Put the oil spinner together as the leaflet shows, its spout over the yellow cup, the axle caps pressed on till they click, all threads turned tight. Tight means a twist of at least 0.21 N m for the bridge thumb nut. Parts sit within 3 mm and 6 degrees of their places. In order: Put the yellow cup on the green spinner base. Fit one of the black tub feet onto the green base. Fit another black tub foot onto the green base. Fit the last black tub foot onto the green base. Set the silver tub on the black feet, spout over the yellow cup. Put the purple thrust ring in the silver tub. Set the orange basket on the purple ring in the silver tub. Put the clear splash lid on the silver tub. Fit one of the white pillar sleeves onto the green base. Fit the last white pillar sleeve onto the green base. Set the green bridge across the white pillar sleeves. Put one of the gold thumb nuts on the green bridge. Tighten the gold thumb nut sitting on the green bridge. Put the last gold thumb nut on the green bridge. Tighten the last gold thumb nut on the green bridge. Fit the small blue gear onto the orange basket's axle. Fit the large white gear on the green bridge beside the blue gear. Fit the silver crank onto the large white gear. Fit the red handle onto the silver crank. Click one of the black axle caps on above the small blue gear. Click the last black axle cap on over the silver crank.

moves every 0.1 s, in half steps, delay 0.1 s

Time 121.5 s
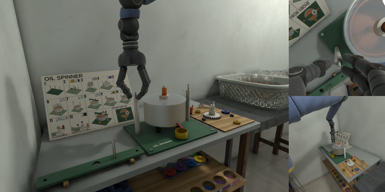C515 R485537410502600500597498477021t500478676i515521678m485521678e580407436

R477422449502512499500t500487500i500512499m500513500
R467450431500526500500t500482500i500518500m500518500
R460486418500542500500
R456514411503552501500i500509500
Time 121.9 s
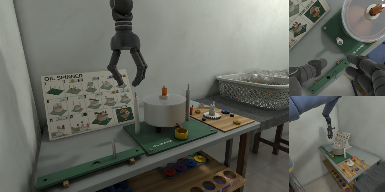C515 R479523399501600500593499464047t500464677i515534678m485534678e578399431

R455532409503552501500
R457538409501546502500e441552454
R458544411501546502500e441554450
R459550413501546504500
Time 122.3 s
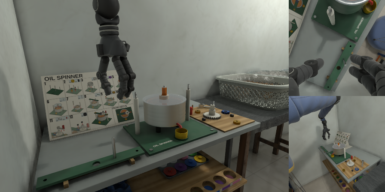C515 R469530380501600500574499433058t500459676i515539678m485539678e566408422

R462560418501548504500
R466568429501548504500
R472582442501530502500
R478590452501510502500
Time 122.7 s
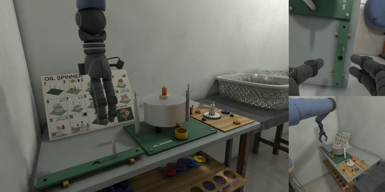C515 R461544364500600501547501411058t500459676i515540678m485539678e555422412

R485596467e469570464
R493596479e479562473
R499578490e486556484
R501556496
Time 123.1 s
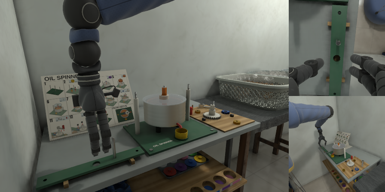C515 R458565358500600501545501411058t500459676i515540678m485539678e548436404

R502526499
hold
hold
R500496500
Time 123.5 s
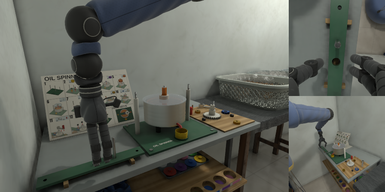C515 R458570358499600501545501411058t500459676i515540678m485539678e547442404

R500502500
R500516500
R500532500
R500540500
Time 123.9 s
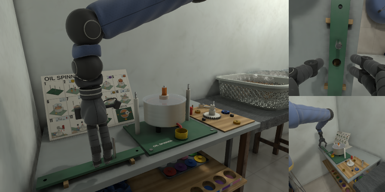C515 R458573358499600501545501411058t500459676i515540678m485539678e547443404

R500538500t500504500i500496500m500496500
R500522500t500512500i500488500m500488500
R501508497i500488500m500488500
R503500497t500511500i500489500m500489500
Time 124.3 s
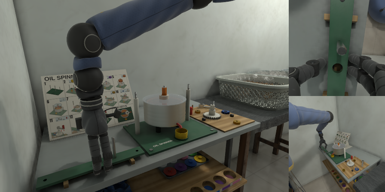C515 R457580358499600501545501411045t500466677i515533678m485533678e547448402

Rt500502499i500499499m500499499
Rt500510496i500494497m500494497
Rt500517493i500489495m500489495
Ri500488496m500488496
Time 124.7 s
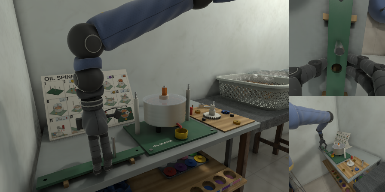C515 R458580358499600501545501411040t500469676i515531678m485531678e547448402

Rt500518494i500485496m500485496
hold
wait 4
R502468499
R502438499
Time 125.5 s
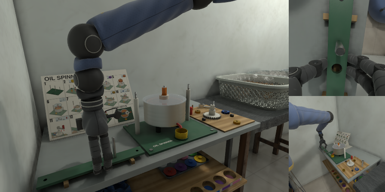C515 R458580358499600501545501411038t500470676i515530677m485530677e547448402

R506408504
R511394509e513432519
R521388520e520428527
R530396532e530436541
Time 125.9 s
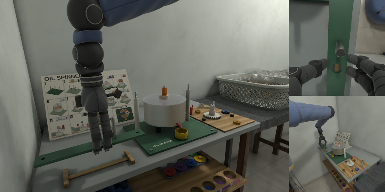C515 R459561360499600501545502411038t500470676i515530677m485530677e549437407

R542408545e540442552
R550418557e549444560
R559432565e555450564
R566444571e559434557
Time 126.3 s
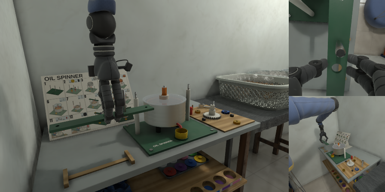C515 R469542370498600501545502411038t500470676i515530677m485530677e558423418

R569456576e562436555
R569458576e568452560
R570462578
R570462578
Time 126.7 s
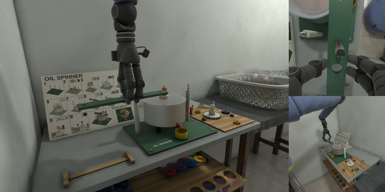C515 R484534386498600501545502411038t500470676i515530677m485530677e573410432

R569462576
R569462576e576476553
R569462576e577474548
R571462576e578476546
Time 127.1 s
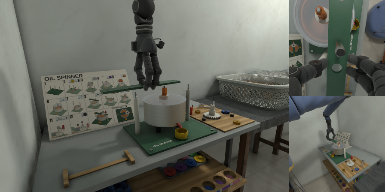C515 R499526404498600501546502411038t500470676i515530677m485530677e591404445

R569460576e581476543
R569468574e581484541
R563492570e569502538
R555522560e556518534
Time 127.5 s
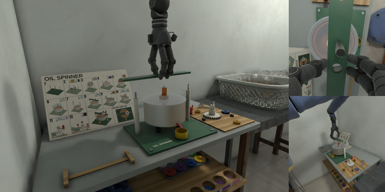C515 R513520420498600501545502411038t500470676i515530677m485530677e609399454

R533542537e526530523
R513544513e502532512
R501528497e493522504
R499508496e496510501
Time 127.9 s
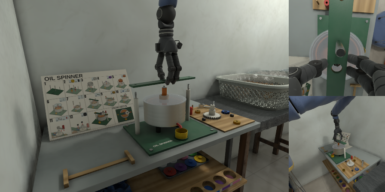C515 R520529427499600501545501411038t500470676i515530677m485530677e616403460

R501498496
hold
hold
hold
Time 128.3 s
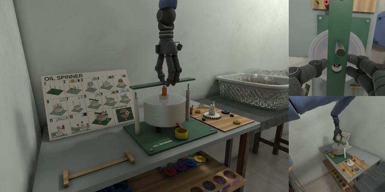C515 R520530427499600501545501411038t500470676i515530677m485530677e616404460

hold
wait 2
R499496496
hold
hold
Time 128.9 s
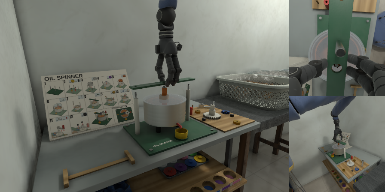C515 R519530427499600501545501411038t500470676i515530677m485530677e616404460

R501496496
hold
R501498496
R499502498
R499506498
R501508497499500503500
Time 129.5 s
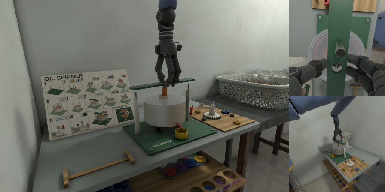C515 R519530427499600501545501411038t500470676i515530677m485530677e615405460

R501506496
R501506497
R499506496
R499508498
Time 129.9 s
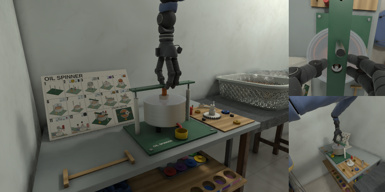C515 R519533427498600500545501411038t500470676i515530677m485530677e616406461

R501506497
R501506497
R501504496
hold
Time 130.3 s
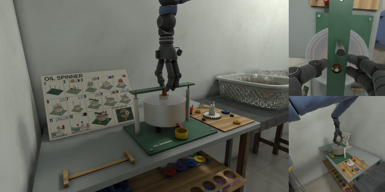C515 R519535427498600500545501411038t500470676i515530677m485530677e616408461

hold
hold
R501508497
R501520497
R499522498
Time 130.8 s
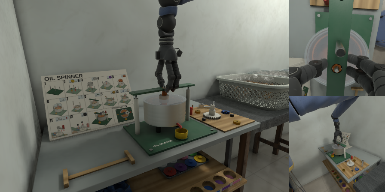C515 R519538427498600500545501411038t500470676i515530677m485530677e615410461

R499514496t500514496i500489498m500489498
Rt500505499i500496499m500496499
R501494496t500499500i500501500m500501500
Rt500498500i500502500m500502500
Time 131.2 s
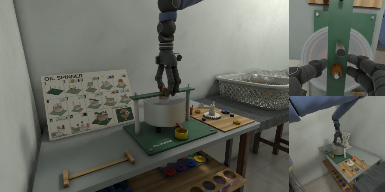C515 R519541427498600500545501411039t500469676i515531678m485531678e614412461

Rt500497500i500503500m500503500
hold
hold
Rt500498500i500501500m500501500
Rt500491503i500508502m500509502
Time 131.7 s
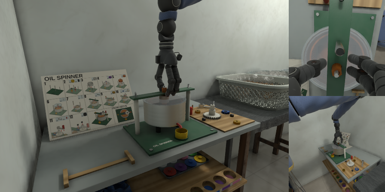C515 R519540427498600500545501411046t500466676i515534678m485534678e615411461

Rt500473506i500525505m500525505
Rt500456504i500544503m500544503
Rt500453498i500545499m500545499
Rt500467494i500529496m500529496
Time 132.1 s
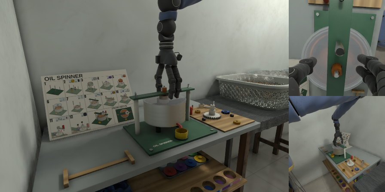C515 R519540427498600500545501411112t500432682i515566683m485566683e614411461

Rt500484495i500517496m500516496
Rt500494498
hold
R501494497m500502499
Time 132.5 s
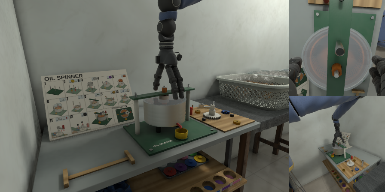C515 R519540427498600500545501411152t500408677i515591678m485590679e614411461

R501470497e506482498
R503440497e514466498
R514412498t500501500e529452499
R533404498t500505500i500496500m500496500e545450502
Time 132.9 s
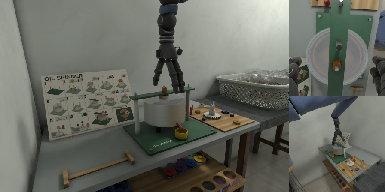C515 R520532427498600500545501411152t500407677i515591678m485590678e616407461

R561420499499492498500t500512500i500488500m500488500e564456510
R582446498499480498500t500511500m500488500e575472517
R592478499499468498500t500510499i500490499m500489499e581484522
R594506498499462498500t500508499i500490499m500489499e575500522
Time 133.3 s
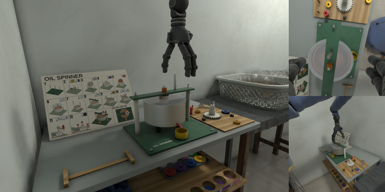C515 R534518427497600500554502416137t500419677i515579679m485579678e630397463

R594524498499464498500t500506500i500489500m500488500e573510522
R594530498501470497500t500506500i500488500m500487500
R592530497501472497500t500506500i500488500m500487500
R592530497499472498500t500507500i500488500m500487500
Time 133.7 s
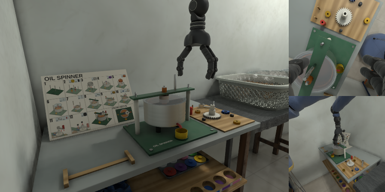C515 R554523427498600501573502432115t500427677i515566678m485564678e646398467

R592530497499474498500t500508500i500488500m500487500
R594532497499474498500t500509500i500488500m500487499e579524516
R592532497500472500500t500509500i500488498m500488494e577524510
R590534498502470499500t500509500i500488493m500488489
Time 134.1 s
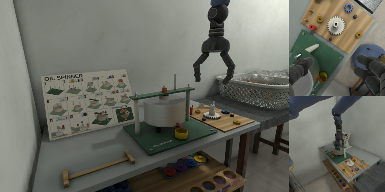C515 R576532427498600500587502451087t500438677i515550678m485546676e667404471

R585540497501466497500t500510500i500488487m500487484
R582550498499462498500t500510500i500487485m500489488
R573560497499470498500t500510497i500489489m500491493
R565570498502484499500t500512490i500496494m500497498e547550508
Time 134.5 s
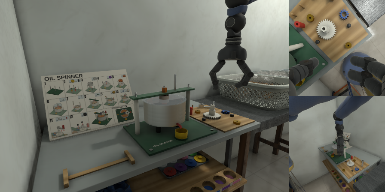C515 R592541428498600500596502472063t500449677i515535664m485533661e678410473

R552578498502494499500t500512485i500498498m500497499e530550507
R539584498500498500500t500512485i500497499e521556508
R527588498t500510491e511558509
R516588497t500504500i500498500m500499500
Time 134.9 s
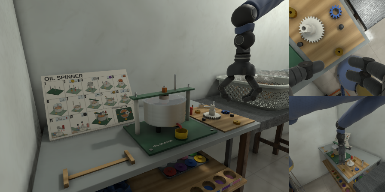C515 R602559428499600500597501477043t500465661i515531660m485529660e684420475

R508574497t500500504i500496499m500495499e503562508
R501554497t500498500i500499500m500499500e510566505
R501528496t500501497m500501500e513546502
hold
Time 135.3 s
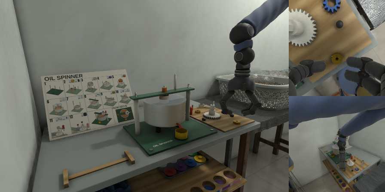C515 R603574428499600500597501477039t500466660i515528660m485527660e683435477

Rt500504498
hold
R499502498
R500518500e511528501
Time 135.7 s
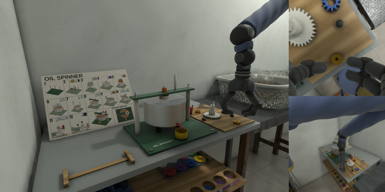C515 R603574428499600500597502477036t500470659i515528660m485529660e684435477

R500536500e513554502
R499544498e517564501
R499540498t500504500i500496500m500496500e518558498
R499524498t500511500i500488500m500488500e511536496
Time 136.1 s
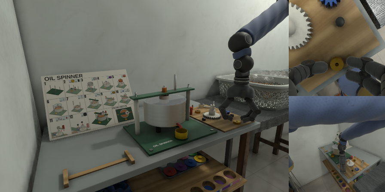C515 R603582428499600500597501476036t500470659i515528660m485529660e685443477

R501510496t500511500e510516499
Rt500509500i500489500m500488500e510508499
Rt500496500i500501500m500500499
Rt500498498i500498498m500499498
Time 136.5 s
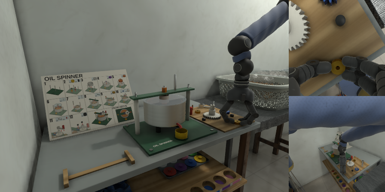C515 R603584428499600500597501477019t500478660i515519661m485520661e686448477

Rt500502496i500497497m500497497
Rt500506497i500495498m500495498
Rm500496499
Rt500506498i500494498m500494498
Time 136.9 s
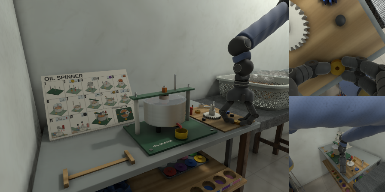C515 R603585428499600500597502477019t500477657i515518659m485519659e686448477

R499494498
R499486498t500506498
R499464498m500494498
R499440496
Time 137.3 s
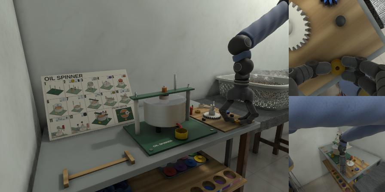C515 R603583428498600500597502476018t500478657i515518660m485519660e686448477

R499414496
R497398497e520450496
R485390494e505442496
R472392492e493442498
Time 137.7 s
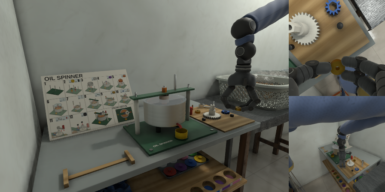C515 R602565428498600501597502477018t500478658i515518660m485519660e690440476

R455398492e472442499
R441408488501496497500
R428422486501474497500
R417436485499452498500e423454498
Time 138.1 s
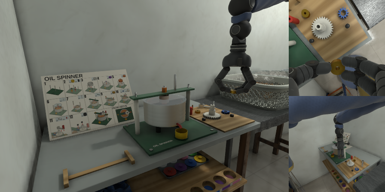C515 R592544426498600501598502480018t500478658i515518660m485519660e684427476

R410450483499446498500e408432490
R401456482500450500500e400434484
R397460481500456500500e404454483
R397464481500460500500e411472485
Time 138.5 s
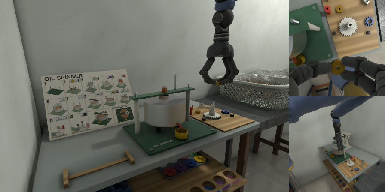C515 R570533423499600500598501521018t500478658i515518660m485519660e658412473

R399466481501460502500e413472480
R399464481501460502500
R397464481501460502500
R397464481500462500500
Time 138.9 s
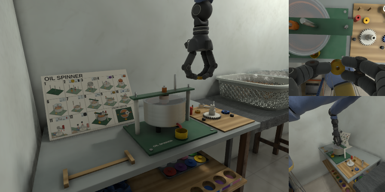C515 R550527420499600500589501546018t500478658i515518660m485519660e643407469

R397464481500462500500
R397464481501460502500e421476465
R399464481501460502500t500505499i500493497m500493497e422476462
R399464481501460502500e423478458
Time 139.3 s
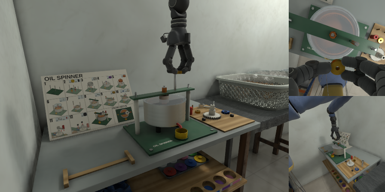C515 R528520416499600500571500570018t500478658i515518660m485519660e624401462

R397466481501460502500e422480454
R400468483501458502500e423482452
R406474483501450502500e427484452
R415490484501446502500e432490453
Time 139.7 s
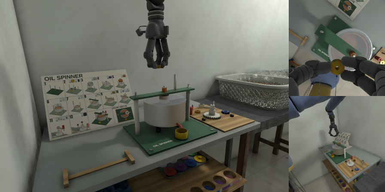C515 R504513413500600500541501591018t500477658i515517660m485518660e602395449

R419516485501462502500
R424542485501480502500
R441570488
R464588493
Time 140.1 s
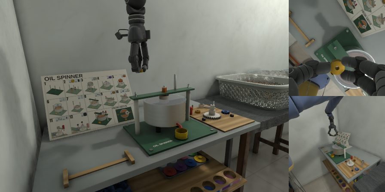C515 R489519410500600499523501597018t500477658i515517660m485518660e590397442

R486580496
R499558496
R503530497
R503512497
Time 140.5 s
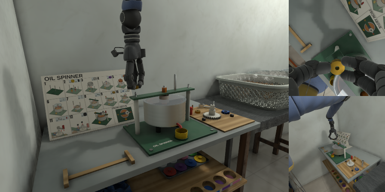C515 R485534410500600500523501597018t500477658i515517660m485518660e584407441

hold
hold
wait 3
R501498497
hold
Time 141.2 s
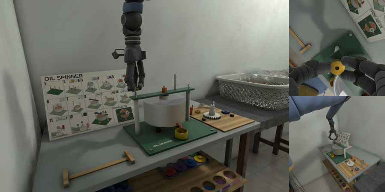C515 R486535410499600500523501597018t500477658i515517660m485518660e584409441

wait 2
R501498497
R501498497502500499500
R501498497504500499500
R501500496506500498500
hold
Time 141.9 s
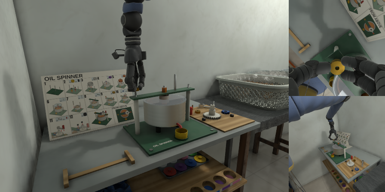C515 R486536410499600501523499597018t500477658i515517660m485518660e583408441

R500500494504500501500
R501500496504500501500
R501504496504500499500
R499506498
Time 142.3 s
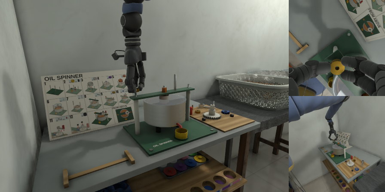C515 R486536410500600504523496597018t500477658i515517660m485518660e582408439

R501508496
R501508497
R501508497
R501508497
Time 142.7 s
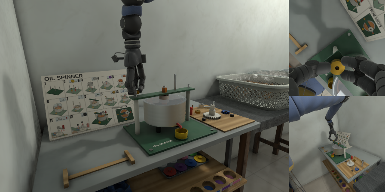C515 R486539410500600505523495597018t500477658i515517660m485518660e581409439

R501510497
R501508497
hold
R501496497
